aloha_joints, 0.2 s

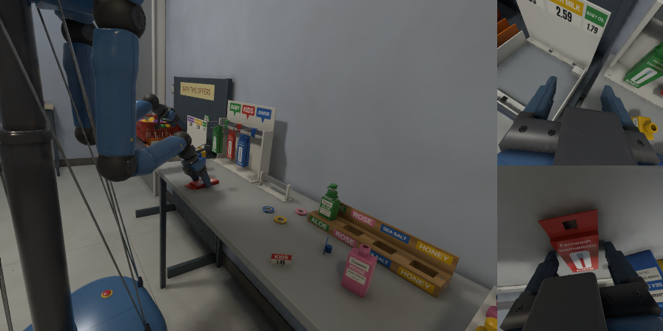R joints -30 -11 110 -12 -72 -156, 441 -61 19, 50 5 -87, -11 99 0, 77. L joints 15 -6 127 0 -66 0, 539 339 200, 79 21 -57, 26 -97 0, 74. Torso joints 718. Base. Camera -146 -933 421, 68 68 -28, 73 -68 10
[0.261, -0.100, 2.210, -0.003, -1.151, 0.001, 0.79, -0.520, -0.190, 1.919, -0.212, -1.248, -2.719, 0.82, 0.718, 0.000, 0.000, 0.000]

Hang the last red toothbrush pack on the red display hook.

[0.261, -0.100, 2.210, -0.003, -1.151, 0.001, 0.79, -0.520, -0.190, 1.920, -0.212, -1.248, -2.719, 0.55, 0.718, 0.000, 0.000, 0.000]
